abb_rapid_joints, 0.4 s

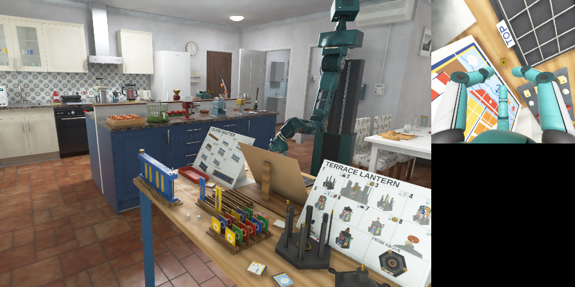R joints 3 11 91 -37 -86 -114, 464 -83 130, 0 0 -100, -33 94 0, 39, tips 0 -27 153, 24 14 152, -24 14 153. Torso joints 837. Base. Camera 1642 566 589, -71 -66 -25, -69 73 2
MoveAbsJ [2.5,10.9,90.6,-36.7,-85.6,-114.3], vmax, fine, tool0;
g_MoveTo 38.5;
Set_thumb [0.0,-27.4,152.7];
Set_index [23.7,13.7,152.1];
Set_middle [-24.2,13.9,152.6];
Set_torso [836.7];
Set_base [0.0,0.0,0.0];

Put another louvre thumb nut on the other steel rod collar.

MoveAbsJ [1.1,12.5,72.3,-38.9,-72.5,-103.2], vmax, fine, tool0;
g_MoveTo 38.2;
Set_thumb [0.0,-27.2,152.2];
Set_index [23.0,13.4,151.3];
Set_middle [-23.9,14.2,152.6];
